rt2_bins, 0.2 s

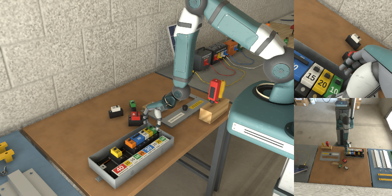R 507 83 889, 1 20 -98, 99 -13 -1, 57, tips 15 11 124, 21 83 126, 4 82 125. Base. Camera -67 855 1588, 53 -68 -50, -78 -62 2

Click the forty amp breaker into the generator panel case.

0 140 121 131 153 151 80 105 128 128 128 128 128 128 128 128 128 128 128 128
